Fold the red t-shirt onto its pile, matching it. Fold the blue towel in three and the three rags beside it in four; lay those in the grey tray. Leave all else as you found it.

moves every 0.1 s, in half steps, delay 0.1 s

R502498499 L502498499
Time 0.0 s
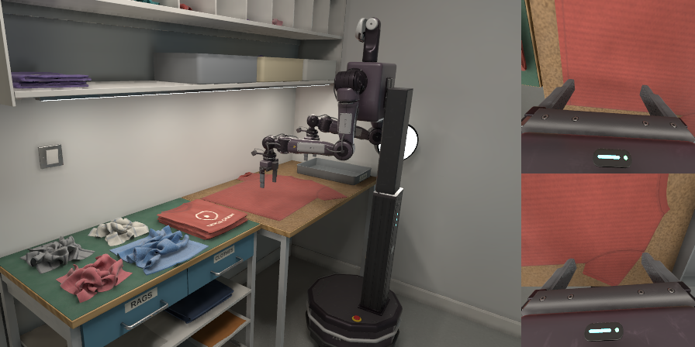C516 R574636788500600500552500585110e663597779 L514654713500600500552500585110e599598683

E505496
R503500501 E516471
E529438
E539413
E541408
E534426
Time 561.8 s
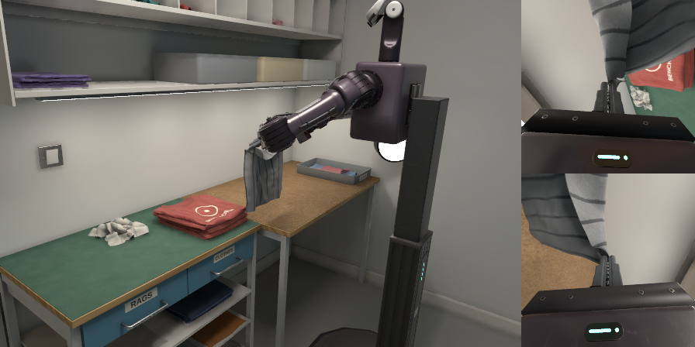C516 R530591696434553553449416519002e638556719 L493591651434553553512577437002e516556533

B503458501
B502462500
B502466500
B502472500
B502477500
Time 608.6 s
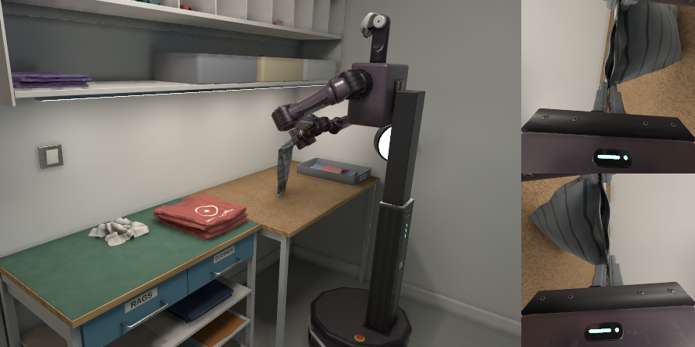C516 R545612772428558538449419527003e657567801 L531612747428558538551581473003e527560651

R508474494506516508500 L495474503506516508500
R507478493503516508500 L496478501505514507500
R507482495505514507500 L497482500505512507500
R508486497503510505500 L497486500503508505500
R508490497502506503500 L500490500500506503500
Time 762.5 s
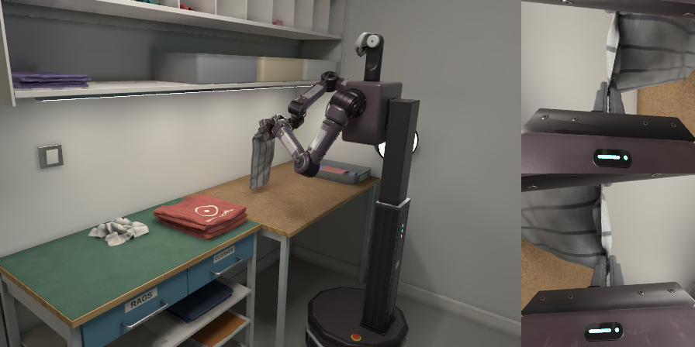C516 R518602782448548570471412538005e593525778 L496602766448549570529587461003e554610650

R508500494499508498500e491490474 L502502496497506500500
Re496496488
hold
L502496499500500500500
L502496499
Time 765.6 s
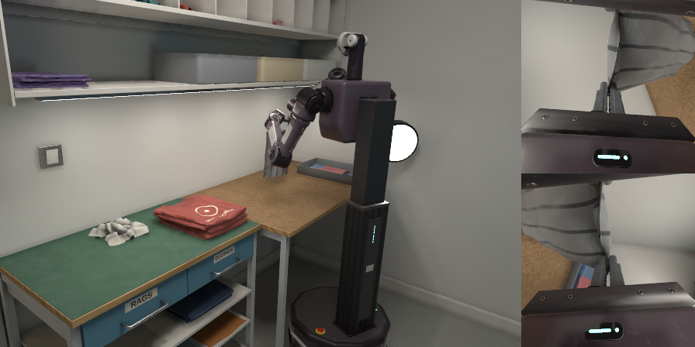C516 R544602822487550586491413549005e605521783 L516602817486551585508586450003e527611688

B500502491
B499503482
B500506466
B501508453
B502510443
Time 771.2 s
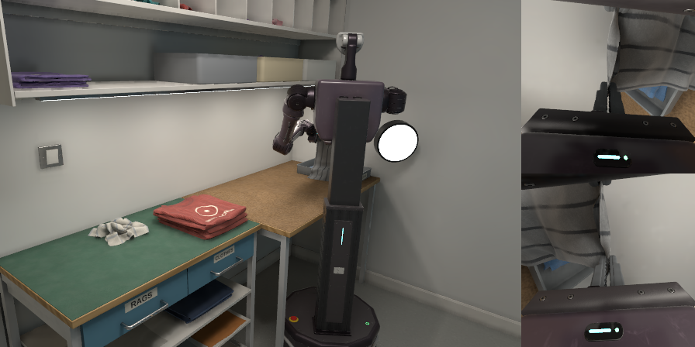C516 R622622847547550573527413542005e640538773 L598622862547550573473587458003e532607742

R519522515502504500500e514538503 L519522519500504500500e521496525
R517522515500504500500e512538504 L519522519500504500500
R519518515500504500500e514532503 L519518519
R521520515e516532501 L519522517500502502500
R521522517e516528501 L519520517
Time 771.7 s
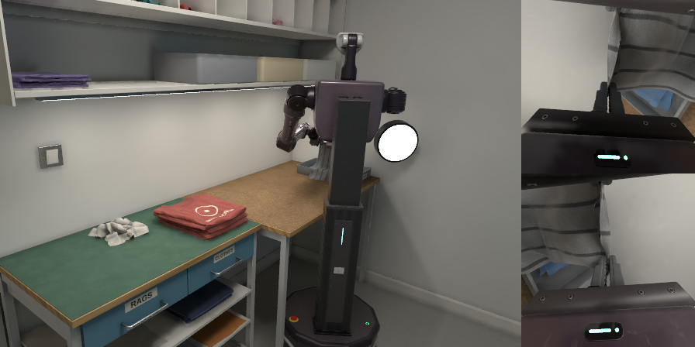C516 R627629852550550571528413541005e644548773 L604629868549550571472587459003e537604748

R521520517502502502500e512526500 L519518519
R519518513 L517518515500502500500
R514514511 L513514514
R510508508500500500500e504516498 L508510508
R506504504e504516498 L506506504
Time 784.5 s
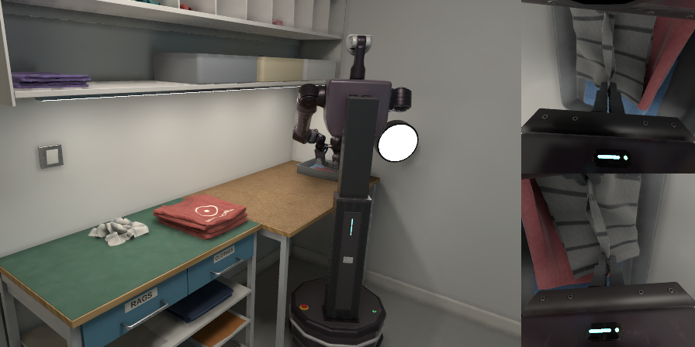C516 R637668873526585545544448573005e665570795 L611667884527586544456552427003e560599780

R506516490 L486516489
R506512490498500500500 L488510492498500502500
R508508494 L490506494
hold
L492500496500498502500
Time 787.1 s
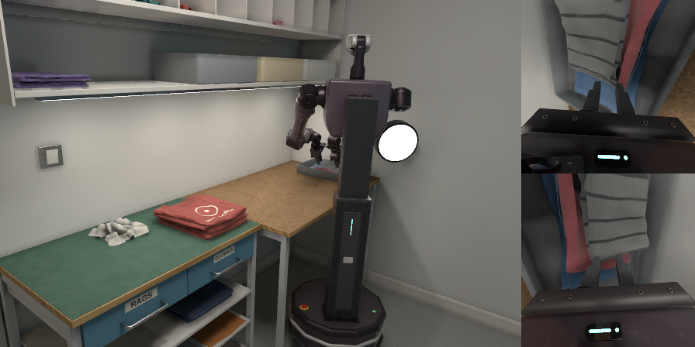C516 R632663862527586544545448573025e669567796 L602662874527586544455552427024e551606770

R491464478494502502500 L492464488494502502500
R489464478494502502503 L491466486494502502500
R489466478494502502500 L491466486494502504500
R491466478494502504500 L491468486494502504503
R493470480 L494470488
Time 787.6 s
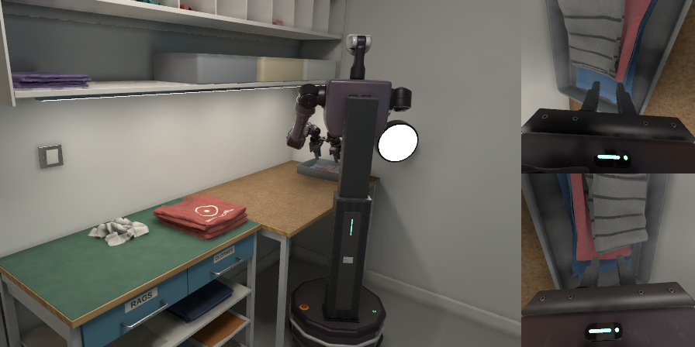C516 R629653857525589539548454575028e672563798 L599653871525589539452546425027e552605771

R495476484496502502500 L494476490496500502500
R496482488 L496482492496500502500
R498486492498500502503 L498488494
R500492494498500500500 L500494496
L500496496
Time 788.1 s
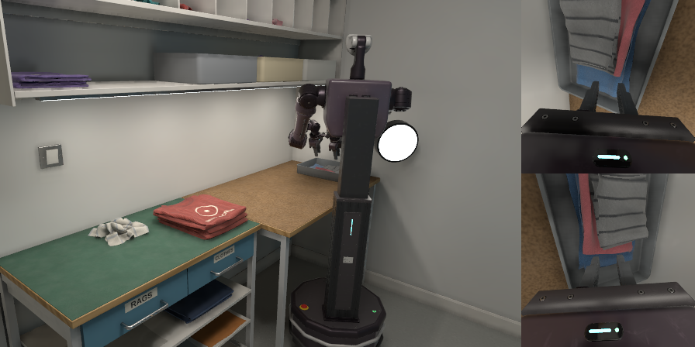C516 R627648854523591536549457576028e674561798 L598647869523590536451543424030e554605772

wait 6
L502498498
hold
hold
B499500501
B495499509
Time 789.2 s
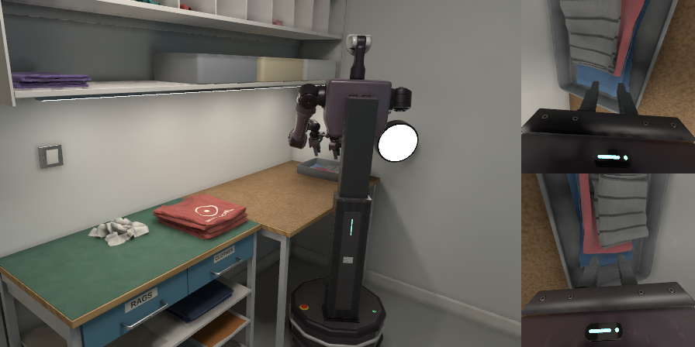C516 R627647853523591535549458576031e673561798 L598647869523590536451543424030e554605772

B486497523
B476494539
B467491552
L500492490 B461489562
B459489567
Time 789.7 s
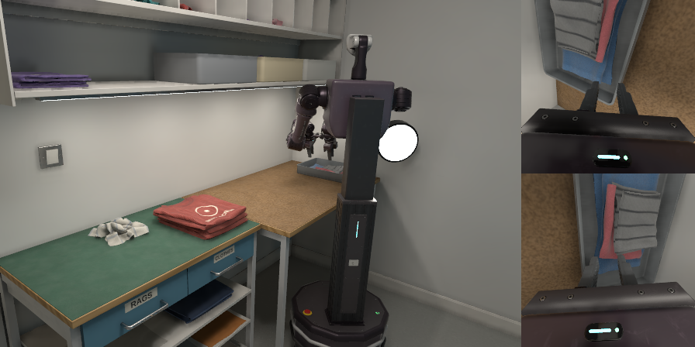C516 R613648845519591537541458581031e666561794 L582648857519591538459542419030e550605755

B459489567
B462489563
B467490555
B474493543
B483496528
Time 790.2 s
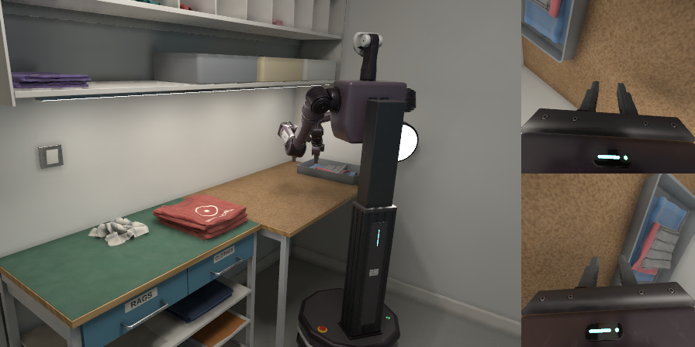C516 R587647818510591541520457588031e650561783 L554647823510590542480543412030e547605717

B492499513
B495503509
B489508518
B479514533
B469520547
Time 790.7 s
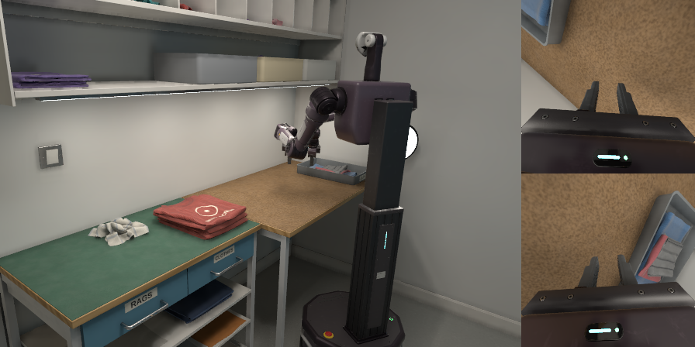C516 R579648810506591541513458590031e644561778 L546648812506591542487542410030e546605704

B461524558
B456526565
B454527569
B453528571
B454527570
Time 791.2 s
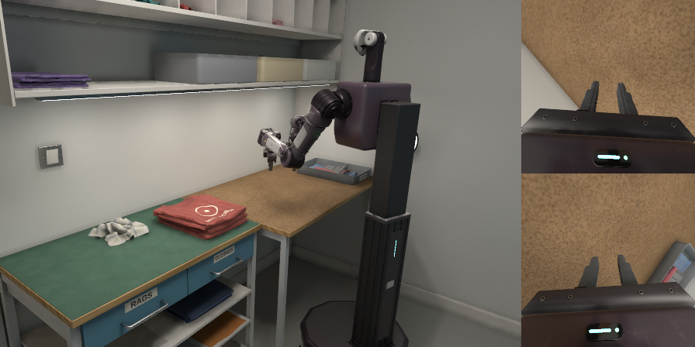C516 R547647769497590542493457590031e618561754 L514647763497590543507543410030e539605660

B457525565
B462523557
B469519547
B478514535
B488508521
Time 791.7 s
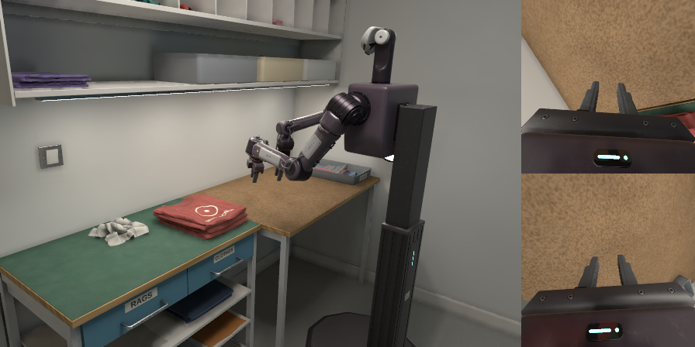C516 R524647721487590541472457586031e597561724 L494647708487590541528543414030e542605614

B496504507
B500505500
B500511499
L501496492500500500500 B498518501
B496526502
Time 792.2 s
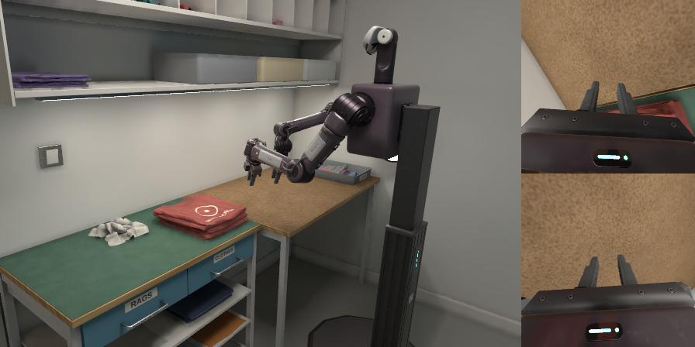C516 R521648715486591539469458585031e593561717 L490648701485591540531542415030e542605606

B495533503
B495539503
B495544503
B494548503
B494552504
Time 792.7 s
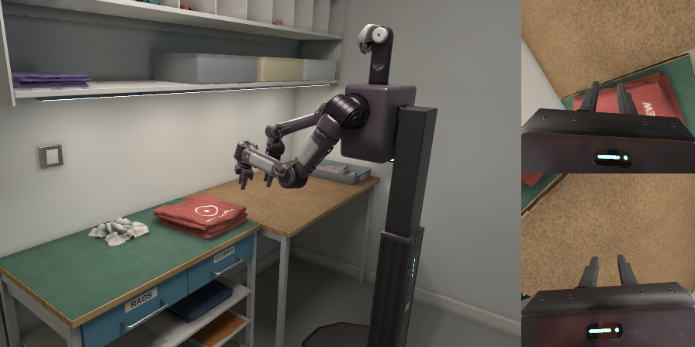C516 R510647695485591540468458585031e581561700 L479647681485591540532543415030e532605589

B493556504
B493558504
B492560505
B492561505
B493562504
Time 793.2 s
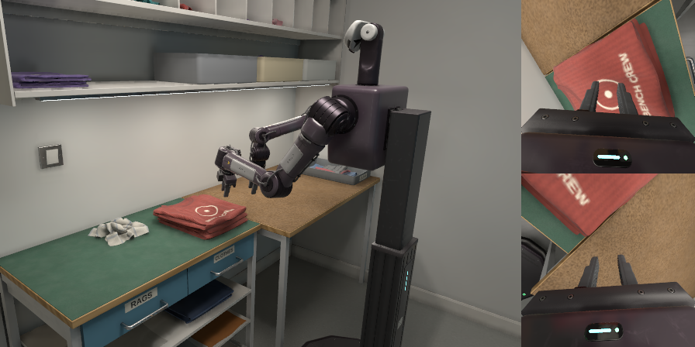C516 R492647667485591539467458584031e563561673 L462647652484591540533543416030e516605561

B493561504
B493559504
B493557504
B493554504
B494550504
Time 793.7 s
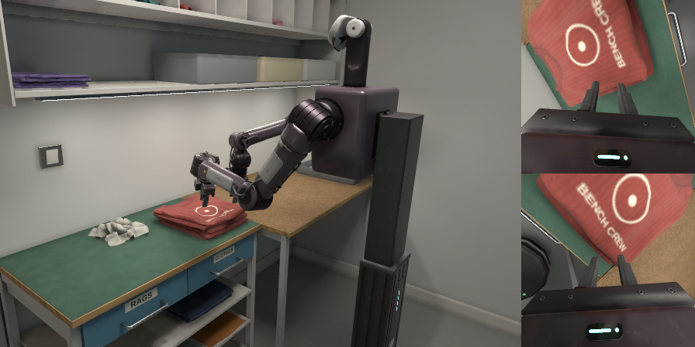C516 R472647636484591539465458584031e545561644 L443647621484590539535543416030e499605531

B494546504
B495541503
B496535502
L504498502 B497529502
B497522502
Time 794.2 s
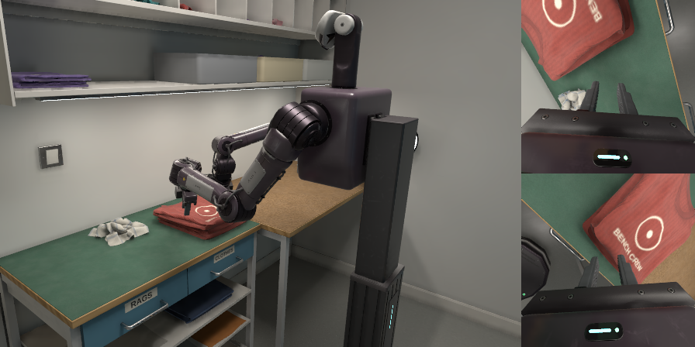C516 R459647613484591539464458583031e531561622 L429647598483590539536543417030e487605508

B498515501
B499508500
B501503500
B506502501
B513505501
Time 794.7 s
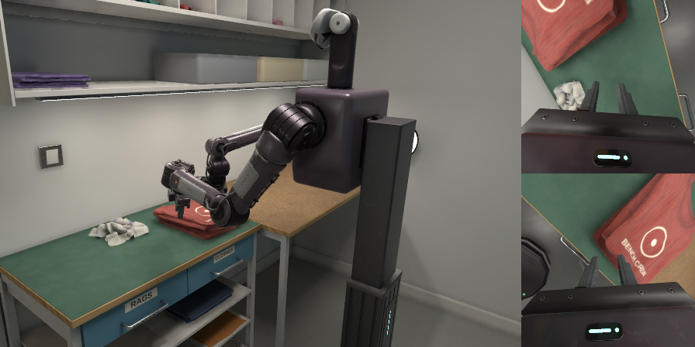C516 R455647607484591539464458583031e527561615 L426647591483590539536543417030e483605501

B520509501
B526513502
B532516503
B536517503
B540518503
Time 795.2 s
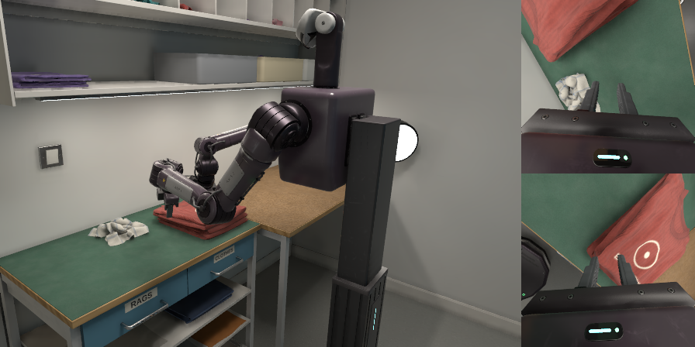C516 R442648609483591539463458583031e513561617 L412647593483591539536542417030e470605504

B542520503
B544521503
B544521503
B544520503
B542519503
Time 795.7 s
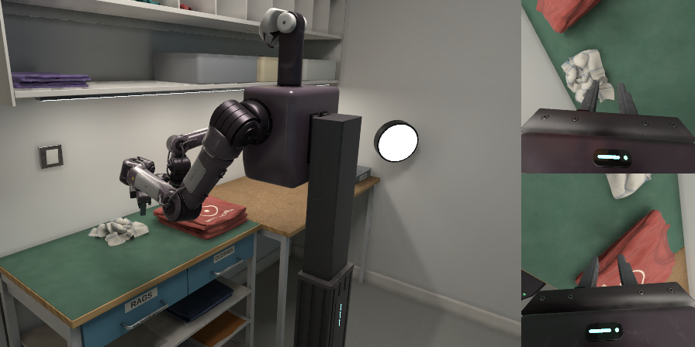C516 R415648612483591539462458582031e487561622 L386647596482591539537542418030e445605507

B539518503
B535516503
B530514502
B524512502
B518509501
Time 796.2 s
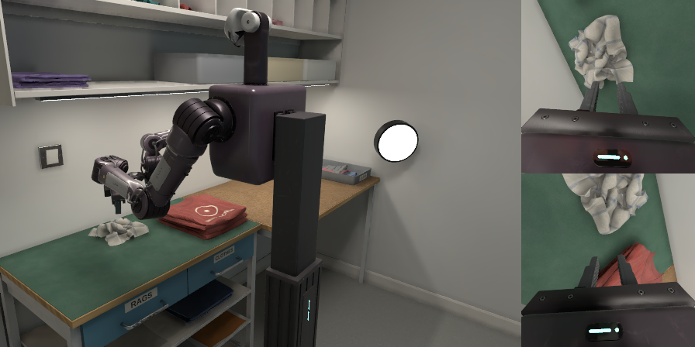C516 R392648615483591538462458582031e464561625 L363647599482591539538542418030e423605510

B512505501
hold
hold
hold
hold
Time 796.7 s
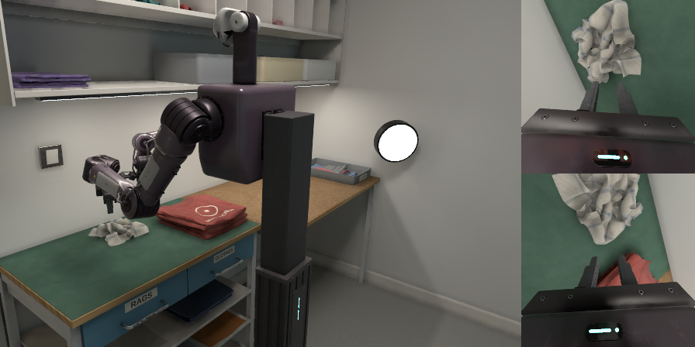C516 R386648616482591538461458582031e457561626 L357647599482591538539542418030e417605511

hold
hold
hold
hold
hold
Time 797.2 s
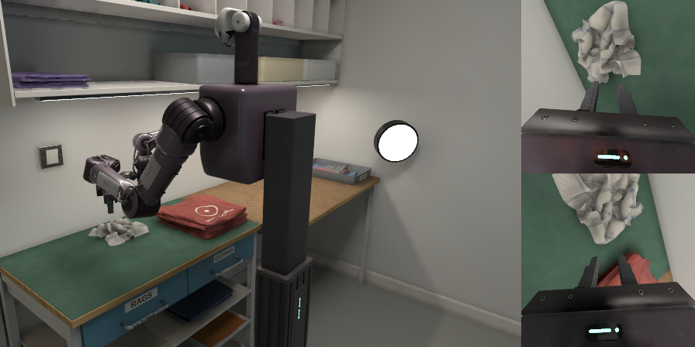C516 R386648616482591538461458582031e457561626 L357647599482591538539542418030e417605511

hold
R506496498499496498500 L504498499497502499500
R508494494498492497500 L503498501497504499500
R513492491495488496500 L503496501494506499500
R518492491494484494500e504486514 L504496499492508498500
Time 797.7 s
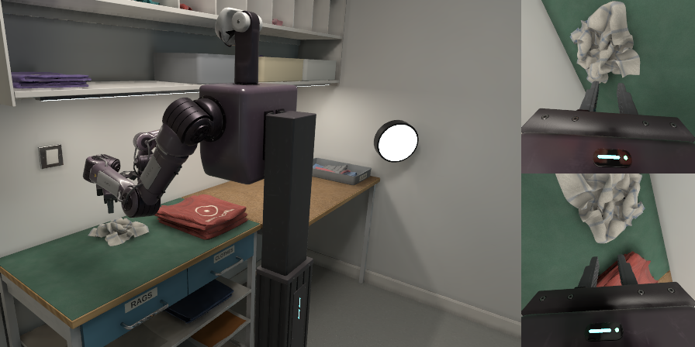C516 R386647615482591537458459581031e458560627 L357647599483591538537541417030e416605512

R519490489493482493500e502472513 L506496498489510498500
R520488487493480493500e501468512 L506494498489512498503
R522488486493480490500e502470511 L505496497489512498500
R522490486493478490500e501472509 L505496497489510498500
R522488486492478491500e506478513 L503496498489510498500
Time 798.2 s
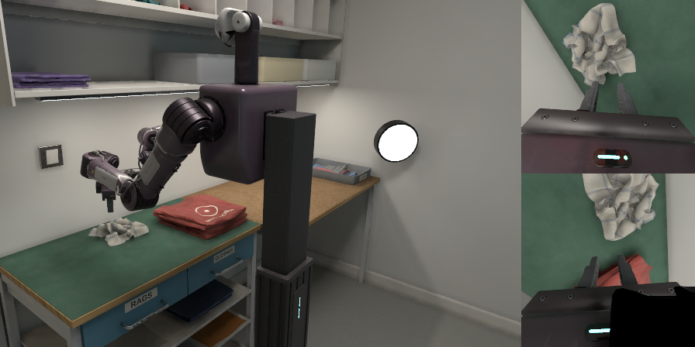C516 R391645612483594528442467575031e459553631 L357647599488595530530532410030e414601518

R523488487492480491503 L503496498489512498500
R522488486492480491500 L504494499489512498500
R522488486492480491500e507486510 L508496497489510498500
R522488486493478493500e506482508 L505494497489510498500
R522488486494478492500e504486507 L505494497489512498500e490478524
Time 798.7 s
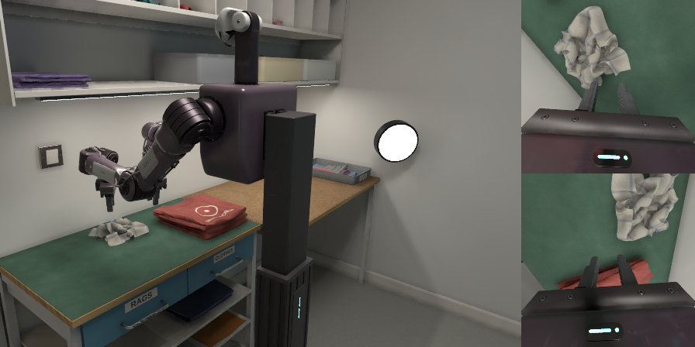C516 R396642608487598518426478563031e462548635 L358646599493597521521522405033e411596524

R522488486493480490500 L505494497489512498500
R523488487492480491500 L505496497489510498500e494482523
R523488487492480491500 L503492498489510498500
R522488486492478491500 L508496497489512498503e493478519
R522488486493478493500e500482500 L505494497489512498500e492480517
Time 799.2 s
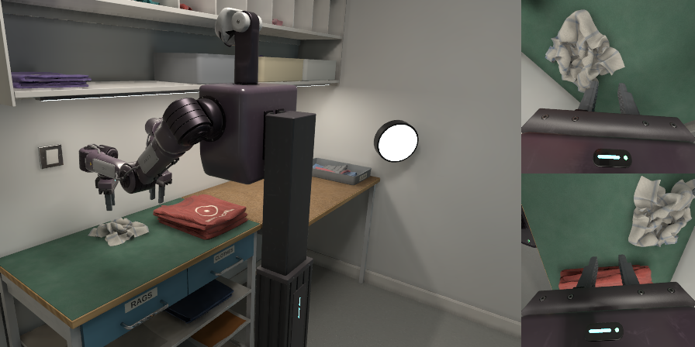C516 R402639604492599509413489548034e464545638 L358646598497599511511511401033e410591530

R522488486494480492500e497472499 L507494496491510497500
R520488487494482492500e496474498 L505494497492510498500
R515490490493486493503e497480495 L504494495492508498500e494484509
R512494492497490495500 L504494495494506499500
R510496493498492497500 L505498497496504498500
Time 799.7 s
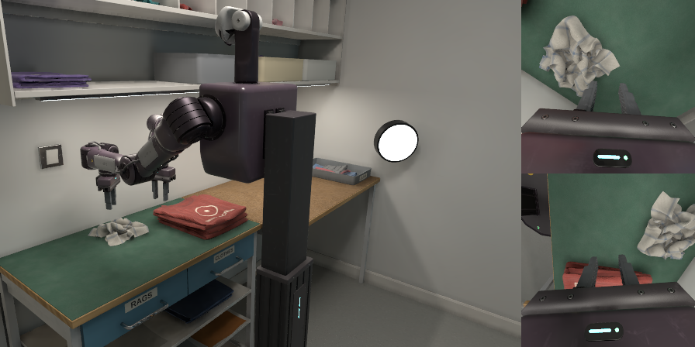C516 R406636601498600501405498532034e464539638 L358645598499600502501502400036e409586533

hold
hold
hold
hold
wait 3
L507496496
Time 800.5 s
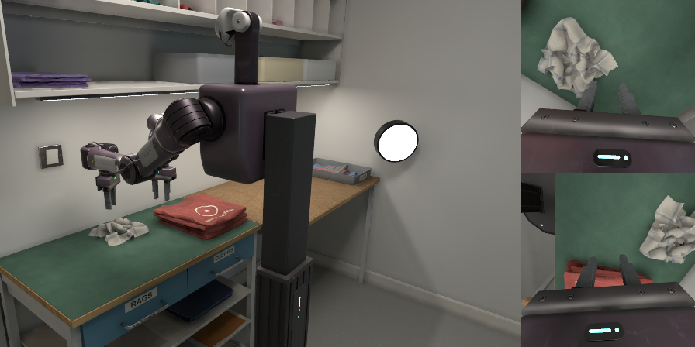C516 R407636600500600500404500528037e464539638 L358645598500600500499500400036e408586534

hold
hold
hold
R504502499 L503500498
R503514501e499518498 L503512498e496512501
R502530499e498534497 L503528498e496530501
